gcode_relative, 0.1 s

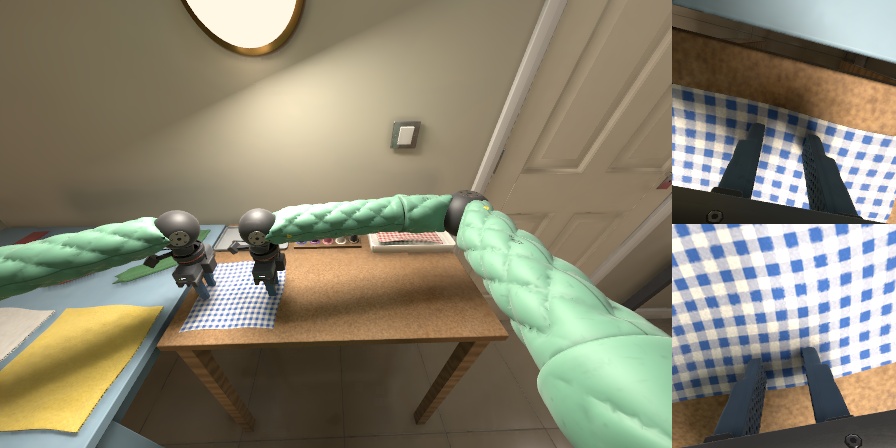R 572 161 17, 0 0 -100, 100 1 0, 31. L 572 345 16, 0 0 -100, 100 1 0, 32. Base. Camera 149 2 533, 81 -3 -58, -4 -100 0

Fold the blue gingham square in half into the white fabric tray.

T1 G91 G1 X0.8 Y-0.2 Z-1.6
T2 G91 G1 X-0.2 Y-0.1 Z-0.7
